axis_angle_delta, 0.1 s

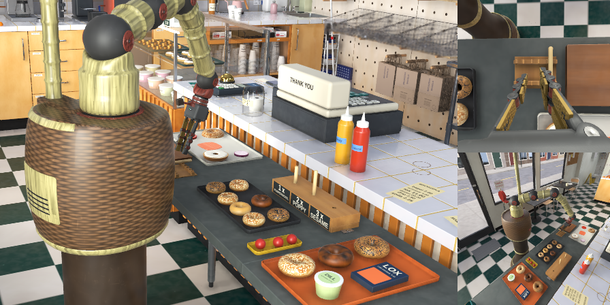R 582 332 935, -35 7 -93, 26 97 -3, 26. Base. Camera -839 -1325 1674, 67 67 -33, 71 -70 4

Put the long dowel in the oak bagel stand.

position: 0.1 3.6 -0.4; rotation: 0.44 0.82 -0.38 5.7
base: 0.0 0.0 0.0
